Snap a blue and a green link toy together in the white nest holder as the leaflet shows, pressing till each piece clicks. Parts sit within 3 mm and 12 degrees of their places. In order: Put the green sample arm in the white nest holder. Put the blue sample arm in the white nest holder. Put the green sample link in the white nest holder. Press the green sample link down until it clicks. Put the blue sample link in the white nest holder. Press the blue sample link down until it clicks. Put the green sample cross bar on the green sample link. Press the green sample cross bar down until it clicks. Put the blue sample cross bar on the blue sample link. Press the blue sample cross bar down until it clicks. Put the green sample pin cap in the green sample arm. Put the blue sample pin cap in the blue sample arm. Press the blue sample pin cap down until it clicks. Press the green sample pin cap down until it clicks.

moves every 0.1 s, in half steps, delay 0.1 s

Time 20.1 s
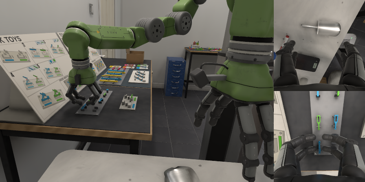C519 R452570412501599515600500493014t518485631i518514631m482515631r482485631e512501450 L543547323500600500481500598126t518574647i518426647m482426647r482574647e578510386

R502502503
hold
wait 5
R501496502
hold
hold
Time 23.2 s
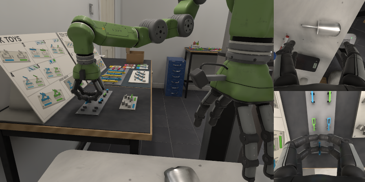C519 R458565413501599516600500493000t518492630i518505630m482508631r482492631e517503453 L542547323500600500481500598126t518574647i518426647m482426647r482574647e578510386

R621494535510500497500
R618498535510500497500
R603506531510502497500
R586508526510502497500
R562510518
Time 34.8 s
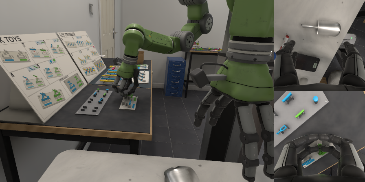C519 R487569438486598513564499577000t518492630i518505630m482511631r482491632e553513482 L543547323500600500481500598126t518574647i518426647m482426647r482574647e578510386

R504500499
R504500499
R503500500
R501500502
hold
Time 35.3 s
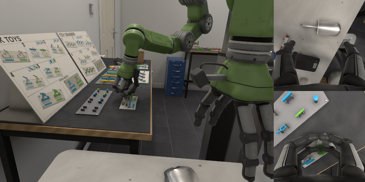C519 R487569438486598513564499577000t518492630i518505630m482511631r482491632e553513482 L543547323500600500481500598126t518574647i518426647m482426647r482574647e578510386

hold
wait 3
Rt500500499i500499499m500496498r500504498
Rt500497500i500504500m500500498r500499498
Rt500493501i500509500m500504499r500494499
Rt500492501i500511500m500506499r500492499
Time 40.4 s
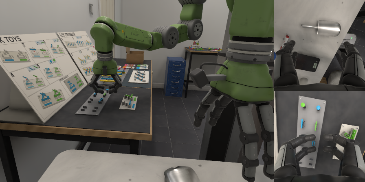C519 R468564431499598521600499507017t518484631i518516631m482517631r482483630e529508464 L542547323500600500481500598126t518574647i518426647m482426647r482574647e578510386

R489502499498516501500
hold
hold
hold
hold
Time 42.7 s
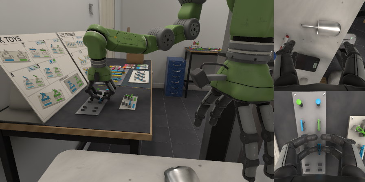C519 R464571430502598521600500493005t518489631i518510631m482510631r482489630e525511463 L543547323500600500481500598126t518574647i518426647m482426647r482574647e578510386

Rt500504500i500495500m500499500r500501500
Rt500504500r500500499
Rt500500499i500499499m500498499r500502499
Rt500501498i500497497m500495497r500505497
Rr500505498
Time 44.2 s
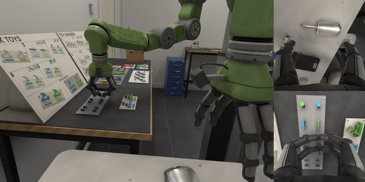C519 R466566429500598521600500501000t518492630i518505630m482509632r482490632e527509463 L543547323500600500481500598126t518574647i518426647m482426647r482574647e578510386

R556490481500430500500
R561494478500424500500
R561500478500426500500
R554506481502434499500
R543508484502446499500
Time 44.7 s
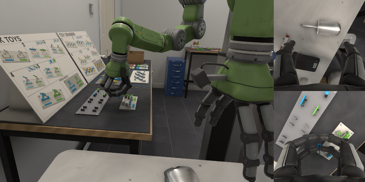C519 R480565424487598517581500559000t518492630i518505630m482509632r482490632e540511468 L543547323500600500480500598126t518574647i518426647m482426647r482574647e578510386

R531510488500462500500
R521510491499476498500
R510508497499488498500
R506508501
hold
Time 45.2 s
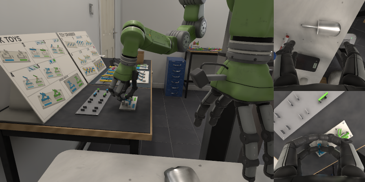C519 R486567421484598513562500578000t518492630i518505630m482509632r482490632e546513470 L543547323500600500481500598126t518574647i518426647m482426647r482574647e578510386

hold
hold
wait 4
R501502502
R501506502501500502500
R501508502
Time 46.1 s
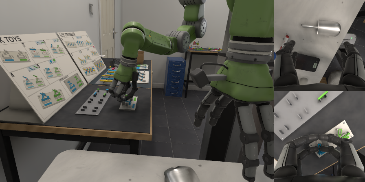C519 R486568421484598513563500578000t518492630i518505630m482509632r482490632e546513471 L543547323500600500481500598126t518574647i518426647m482426647r482574647e578510386

R501506502
R503502500
hold
R504500499
hold
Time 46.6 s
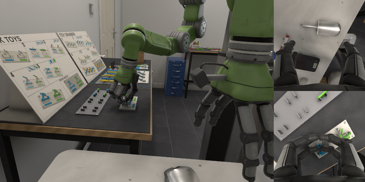C519 R486569421484598514563500578000t518492630i518505630m482509631r482490631e546514471 L543547323500600500480500598126t518574647i518426647m482426647r482574647e578510386

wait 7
Rt500501500i500499499m500496498r500504498
Rt500497500i500504499m500501498r500500498
Rt500493501i500510500m500505499r500495499
Rt500492501i500511500m500507499r500494499
R500498503t500495500i500508501r500494500
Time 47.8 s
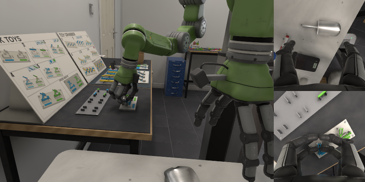C519 R486569420484598514563500578004t518489630i518509630m482510630r482489630e546514470 L543547323500600500481500598126t518574647i518426647m482426647r482574647e578510386

hold
hold
hold
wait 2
R502494503
R503488500
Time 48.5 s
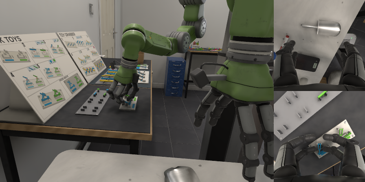C519 R486569420484598514563500578016t518484630i518516631m482516630r482483630e546514470 L543547323500600500481500598126t518574647i518426647m482426647r482574647e578510386

R504488489
R506494478
R506500478
R505502484
R504504492
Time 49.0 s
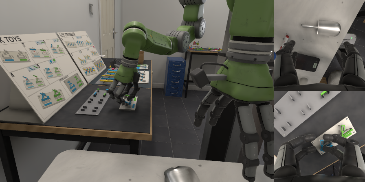C519 R487568417484598514563499578016t518484630i518516631m482516630r482483630e545513468 L543547323500600500480500598126t518574647i518426647m482426647r482574647e578510386

R503508500
R501512504
R501516504
R501520504m500501501
R501522504m500502503
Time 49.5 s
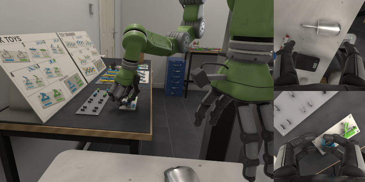C519 R487570416484598513563500578016t518484630i518516631m482515628r482483630e545514468 L543547323500600500481500598126t518574647i518426647m482426647r482574647e578510386

R501520504m500503505
Rm500504507
Rm500505509
Rm500505510
Rm500506510
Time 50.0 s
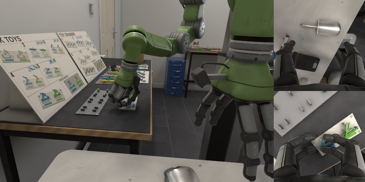C519 R487571416484598513562500578017t518484630i518516631m482514625r482483630e545514468 L543547323500600500481500598126t518574647i518426647m482426647r482574647e578510386

Rm500507511
R501518504m500508511
Rm500509511
R501518504m500509511
R501510504m500510511
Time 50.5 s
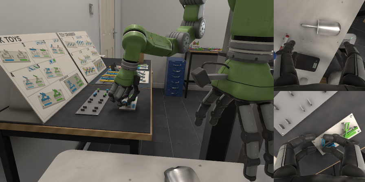C519 R487570416484598512562500578017t518484630i518516631m482514628r482483630e545514468 L543547323500600500481500598126t518574647i518426647m482426647r482574647e578510386

R500502503m500511511
R501496502m500511510
R502492503m500511509
R502490506m500510506
R502490506m500508504
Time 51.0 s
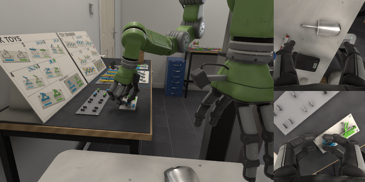C519 R487568415484598513563500578017t518484630i518516631m482518635r482483630e545513467 L543547323500600500480500598126t518574647i518426647m482426647r482574647e578510386

R502492503m500500497
Rm500493493
Rm500493493
hold
R496498508498496501500t500496500i500504500m500502498r500496500
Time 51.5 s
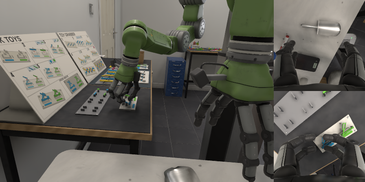C519 R487567416484598514563500578017t518484630i518516631m482519633r482483630e545512467 L543547323500600500480500598126t518574647i518426647m482426647r482574647e578510386

R480492523498486501500t500491500i500509500m500508499r500491500
R462488542500474500500
R443488560500462500500
R433492570500456500500m500502500
R427492572500452500500e489492529
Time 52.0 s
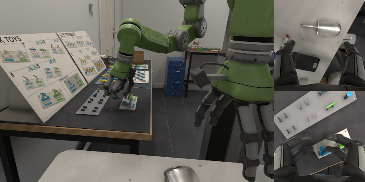C519 R480565423482598510549500587033t518475630i518524631m482525631r482475630e545512471 L543547323500600500481500598126t518574647i518426647m482426647r482574647e578510386

R432496568500454500500e488490524
R441498561501460502500
R455502550501468502500
R469502535501478502500
R482502522501486502500
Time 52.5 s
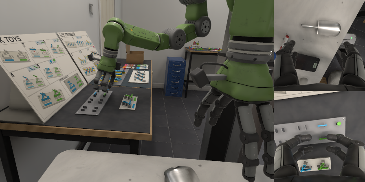C519 R463564439480598503513500599035t518475630i518525631m482525631r482474630e541511477 L543547323500600500480500598126t518574647i518426647m482426647r482574647e578510386

R493502511
R498500504498498501500
hold
R501498502500500500500
hold
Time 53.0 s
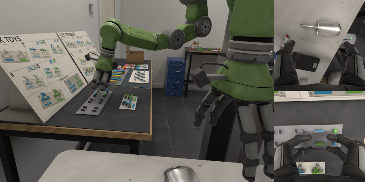C519 R460565441479598501507500600035t518475630i518525631m482525631r482474630e541511478 L543547323500600500480500598126t518574647i518426647m482426647r482574647e578510386

hold
R503500500
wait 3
R501506502
R503512500
R503518500
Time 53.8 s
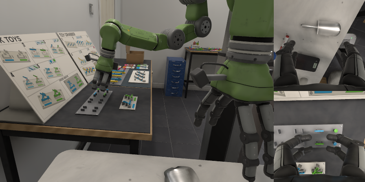C519 R461566441479598502507500600035t518475630i518525631m482525631r482474630e541511478 L543547323500600500480500598126t518574647i518426647m482426647r482574647e578510386

R503518500
R501518502
R501516502
R501514502
R501510502
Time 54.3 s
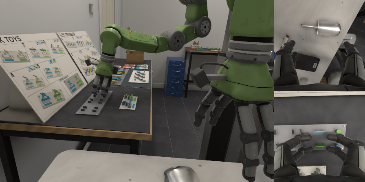C519 R461571441479598502507500600035t518475630i518525631m482525631r482474630e541513478 L543547323500600500480500598126t518574647i518426647m482426647r482574647e578510386

R501504502
hold
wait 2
Rt500506500i500495500m500495500r500505500
hold
Rt500505500i500495500m500495500r500505500
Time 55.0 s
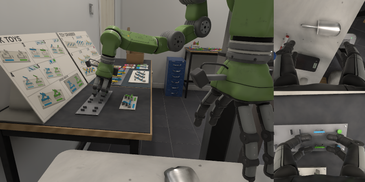C519 R461572441479598502507500600032t518476630i518524631m482525631r482475630e541513478 L543547323500600500480500598126t518574647i518426647m482426647r482574647e578510386

Ri500496500m500496500r500504500
Rt500501500
Rt500497499i500498499m500498499
Rt500499499i500496498m500495498r500505498
Rt500500499i500496498
